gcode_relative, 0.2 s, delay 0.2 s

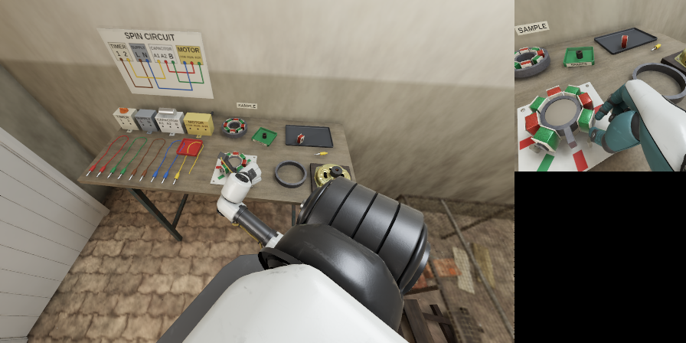R 403 -392 50, 59 -12 -80, -19 -98 1, 5, tips 15 32 124, 16 60 125, 7 44 74, -10 40 66, -21 39 59. Base. Head -49 52. Camera 40 -61 685, 40 -46 -79, -76 -65 0

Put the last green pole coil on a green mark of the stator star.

G91 G1 X-7.0 Y-14.1 Z14.2 A0.5 B1.1 C0.2 S9.9
M100 (thumb) 0.1 -8.1 1.7
M100 (index) -1.0 9.2 1.1
M100 (middle) 0.0 0.2 1.6
M100 (ring) 0.0 0.0 1.6
